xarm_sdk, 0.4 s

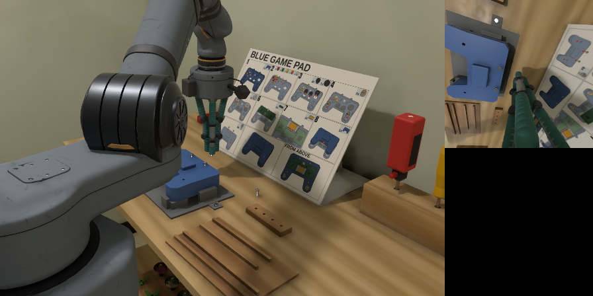R 637 183 71, 0 1 -100, 77 63 1, 8. Base. Camera -113 -379 486, 75 53 -41, 58 -82 0
arm.set_servo_cartesian([636.8, 182.7, 71.1, 179.7, -0.4, 129.3])
arm.set_gripper_position(52)
base.move(0.0, 0.0, 0.0)

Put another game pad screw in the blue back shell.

arm.set_servo_cartesian([573.7, 234.1, 108.8, 180.0, -0.4, 129.3])
arm.set_gripper_position(36)
base.move(0.0, 0.1, 0.0)
